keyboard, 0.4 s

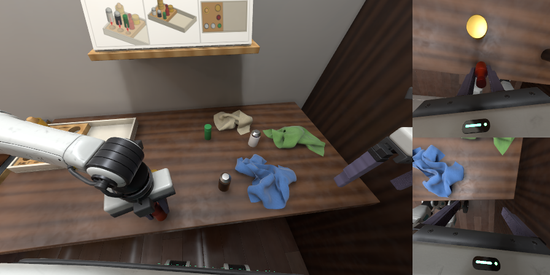R 401 346 159, 1 100 0, 100 -1 -5, 128. L -137 457 123, 0 100 -1, 92 0 38, 34. Base. Head 3 49. Camera 1304, 0 75 66, 100 0 0

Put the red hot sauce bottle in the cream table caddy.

L> a3 r34 w2 x14
